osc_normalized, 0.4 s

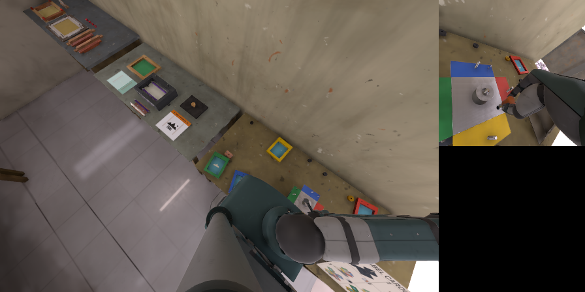R 302 -236 958, 1 0 -100, 68 -74 0, 4, tips 15 33 124, 16 59 125, 7 45 63. Base. Camera -18 210 1892, 27 24 -93, 66 -75 0

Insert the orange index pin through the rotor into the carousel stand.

[-0.003, 0.005, -0.020, 0.000, 0.000, 0.000, 1.00, 0.000, 0.000, 0.000, 0.000, 0.000, 0.000, 0.000, 0.000, 0.000, 0.000, 0.000, 0.000]
